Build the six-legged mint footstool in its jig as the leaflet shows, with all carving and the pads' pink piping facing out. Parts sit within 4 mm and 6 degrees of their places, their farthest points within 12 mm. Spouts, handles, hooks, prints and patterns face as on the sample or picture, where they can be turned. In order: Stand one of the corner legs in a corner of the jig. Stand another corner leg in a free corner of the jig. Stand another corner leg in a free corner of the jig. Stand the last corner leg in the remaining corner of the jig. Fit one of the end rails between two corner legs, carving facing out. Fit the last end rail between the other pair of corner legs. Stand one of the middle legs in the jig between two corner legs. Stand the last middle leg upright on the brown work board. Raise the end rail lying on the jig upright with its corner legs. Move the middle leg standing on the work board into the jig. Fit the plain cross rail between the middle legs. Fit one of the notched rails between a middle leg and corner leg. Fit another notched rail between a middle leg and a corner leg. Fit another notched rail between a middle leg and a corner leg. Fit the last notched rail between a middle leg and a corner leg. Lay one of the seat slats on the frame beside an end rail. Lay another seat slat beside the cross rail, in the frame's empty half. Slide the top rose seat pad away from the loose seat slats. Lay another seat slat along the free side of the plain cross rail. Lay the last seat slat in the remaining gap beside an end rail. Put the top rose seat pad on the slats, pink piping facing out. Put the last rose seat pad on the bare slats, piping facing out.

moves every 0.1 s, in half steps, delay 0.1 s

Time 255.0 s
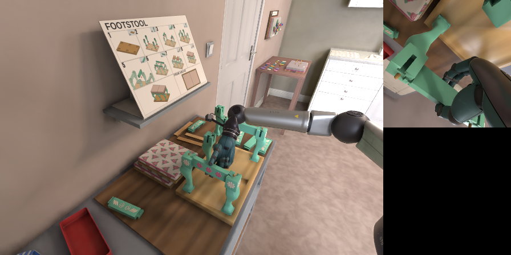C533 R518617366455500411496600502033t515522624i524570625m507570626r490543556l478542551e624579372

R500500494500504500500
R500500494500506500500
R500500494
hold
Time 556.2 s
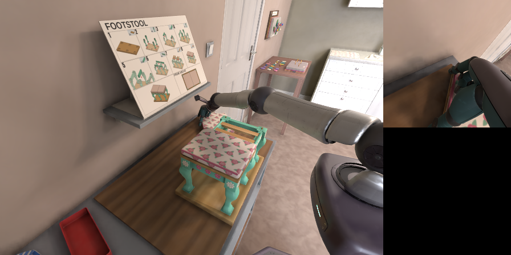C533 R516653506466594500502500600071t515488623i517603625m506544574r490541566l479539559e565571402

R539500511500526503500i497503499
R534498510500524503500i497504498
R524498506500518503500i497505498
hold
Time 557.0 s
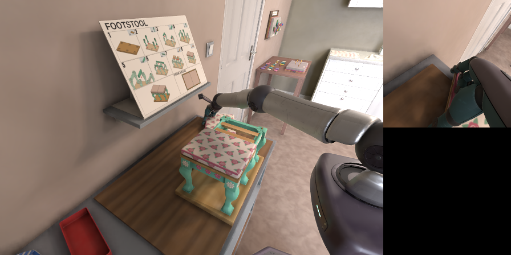C533 R523653510465593507519500598073t515488623i514607623m506544574r490541566l479539559e564569401

R500498497
R503498497500502500500i501499501
R514498499500508500500
R528498499500518500500i501499501
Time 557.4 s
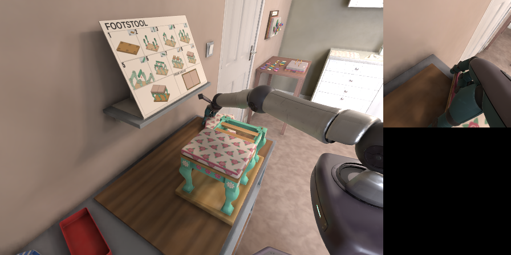C533 R523653509465593507520500598072t515488623i514606623m506544574r490541566l479539559e564569401

R541498500500526500500
R548498498500530500500
R552498496500530500500
R552498493500532500500
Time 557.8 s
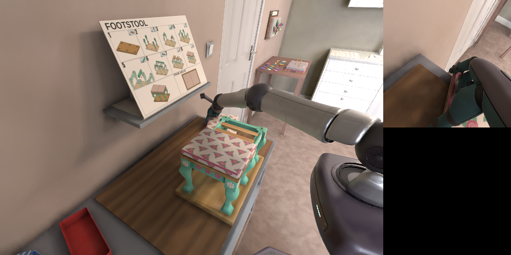C533 R529653510466593511533501594072t515488623i516606624m506544574r490541566l479539559e561567400

R551498492500532500500i498499500
R550498489500532500500
R548496489500530500500
R542496487500526500500i498499500
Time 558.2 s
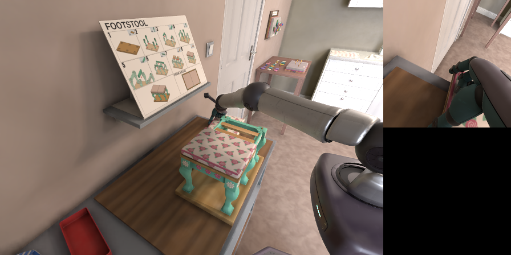C533 R537653510468593517548501588071t515488623i516605624m506544574r490541566l479539559e557565398

R528496490500518500500
Ri498500500
R507498495i497500500
hold
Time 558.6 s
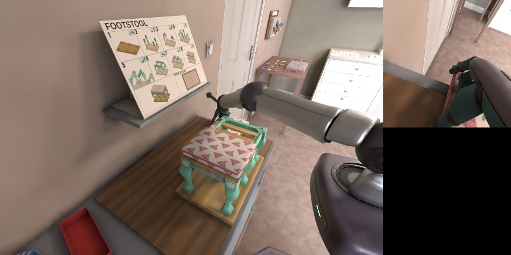C533 R542653509470593520558501582072t515488623i516605624m506544574r490541566l479539559e554564396

hold
hold
hold
hold
R494490503i501500500
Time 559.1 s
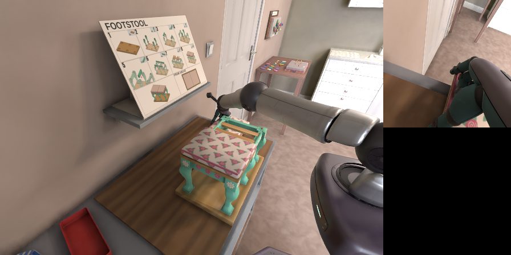C533 R543653509470593520558501582071t515488623i513605624m506544574r490541566l479539559e554564396

R490482505
R490470505i502501500
R496462502
R499468499
